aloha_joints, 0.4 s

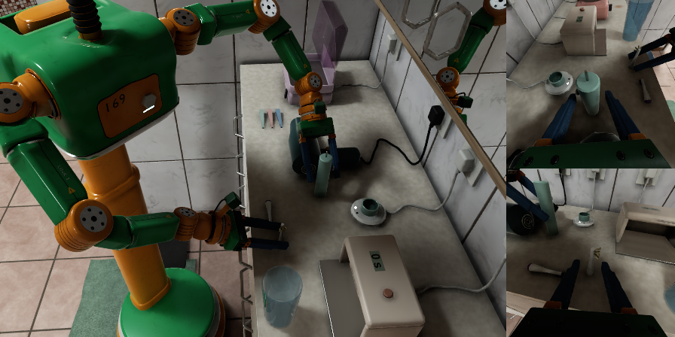R joints 53 9 -112 75 -40 -26 -70, 400 130 28, 52 72 -45, 81 -59 0, 42. L joints 65 85 -111 86 0 27 -114, 385 316 69, 60 -46 -65, -60 -80 0, 56. Torso joints 891. Camera 718 -309 779, -47 53 -71, 75 66 -1
[1.132, 1.479, -1.936, 1.497, -0.003, 0.463, -1.992, 0.70, 0.918, 0.163, -1.952, 1.301, -0.690, -0.448, -1.226, 0.52, 0.891]

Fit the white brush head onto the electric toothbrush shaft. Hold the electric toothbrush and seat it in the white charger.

[1.119, 1.454, -1.931, 1.486, 0.020, 0.445, -2.008, 0.70, 0.900, 0.129, -1.939, 1.238, -0.709, -0.424, -1.211, 0.52, 0.891]
